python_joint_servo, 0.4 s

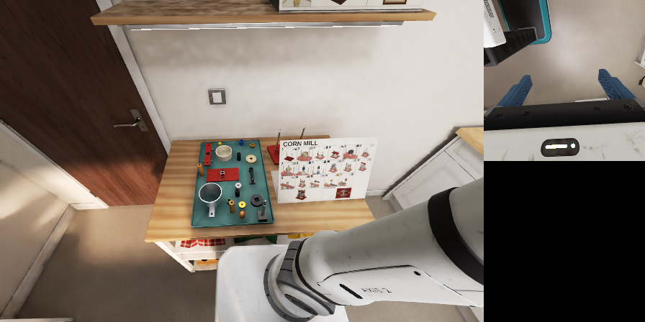R joints 121 4 110 0 66 -121, -159 -362 1237, 0 -1 -100, -1 -100 1, 110. Torso joints 610. Base. Head -2 50. Camera 1 147 1638, 65 -2 -76, -4 -100 0
arm.servo_j([2.116, 0.075, 1.913, 0.001, 1.146, -2.108])
arm.gripper.move(0.110)
torso.move(0.610)
base.move(0.000, 0.000, 0.000)
head.move(-0.037, 0.867)

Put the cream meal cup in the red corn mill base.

arm.servo_j([1.876, 0.024, 1.999, 0.006, 1.117, -1.857])
